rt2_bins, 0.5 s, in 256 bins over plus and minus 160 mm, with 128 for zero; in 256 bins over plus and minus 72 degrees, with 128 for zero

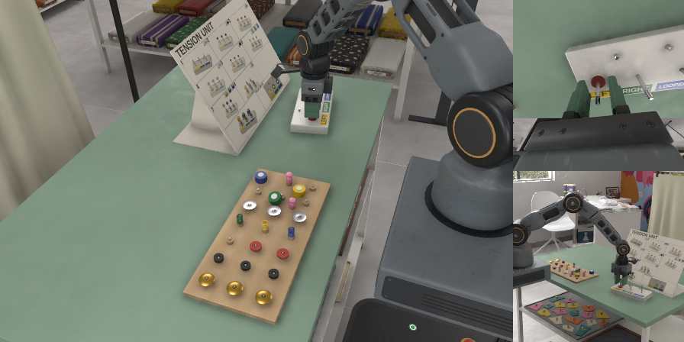R 457 -342 55, 0 0 -100, 21 -98 0, 32. Base. Camera 153 664 701, 33 -70 -63, -92 -40 -4

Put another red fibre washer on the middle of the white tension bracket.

0 124 183 170 128 128 128 169 128 128 128
